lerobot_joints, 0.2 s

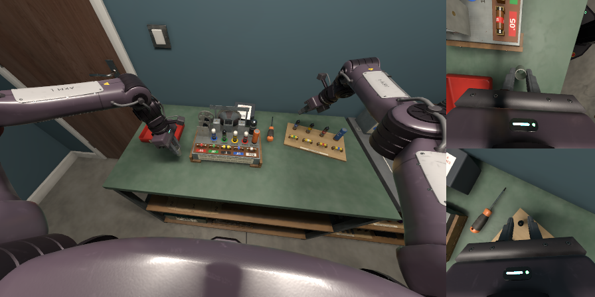R joints 90 23 -102 20 -60 25 66, 759 -323 131, 41 24 -88, 50 -86 0, 30. L joints 108 55 -120 101 -65 16 46, 487 248 97, 0 -21 -98, -100 -1 0, 23. Torso joints 723. Base. Camera 130 9 606, 60 6 -80, 11 -99 0
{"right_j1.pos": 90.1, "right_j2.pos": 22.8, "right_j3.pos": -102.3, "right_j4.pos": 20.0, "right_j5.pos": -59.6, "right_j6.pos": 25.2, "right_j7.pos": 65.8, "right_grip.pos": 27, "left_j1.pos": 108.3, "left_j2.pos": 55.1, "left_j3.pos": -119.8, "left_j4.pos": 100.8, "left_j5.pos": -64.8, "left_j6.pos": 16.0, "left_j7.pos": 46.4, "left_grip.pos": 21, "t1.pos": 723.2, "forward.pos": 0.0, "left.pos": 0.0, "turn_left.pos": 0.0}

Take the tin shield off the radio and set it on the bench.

{"right_j1.pos": 90.1, "right_j2.pos": 22.7, "right_j3.pos": -102.4, "right_j4.pos": 19.9, "right_j5.pos": -59.5, "right_j6.pos": 25.3, "right_j7.pos": 65.8, "right_grip.pos": 27, "left_j1.pos": 104.8, "left_j2.pos": 54.7, "left_j3.pos": -122.8, "left_j4.pos": 99.5, "left_j5.pos": -59.6, "left_j6.pos": 13.6, "left_j7.pos": 45.3, "left_grip.pos": 0, "t1.pos": 723.6, "forward.pos": 0.0, "left.pos": 0.0, "turn_left.pos": 0.0}
